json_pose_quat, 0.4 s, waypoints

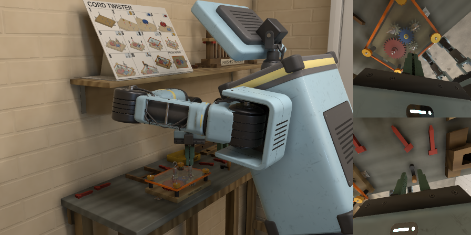R 411 -237 66, 0 0 -100, -3 -100 0, 28. L 386 34 110, 0 1 -100, -86 -50 0, 3. Base. Camera -363 1039 540, 61 -76 -21, -78 -63 -1
{"right": {"position": [0.411, -0.237, 0.066], "rotation": [0.001, -1.000, 0.017, 0.000], "gripper": 0.028}, "left": {"position": [0.386, 0.034, 0.110], "rotation": [0.003, -0.867, 0.499, 0.003], "gripper": 0.003}, "base": [0.000, 0.000, 0.000]}

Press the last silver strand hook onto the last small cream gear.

{"right": {"position": [0.411, -0.236, 0.066], "gripper": 0.029}, "left": {"position": [0.387, 0.028, 0.101], "rotation": [0.001, -0.867, 0.499, -0.001], "gripper": 0.000}}
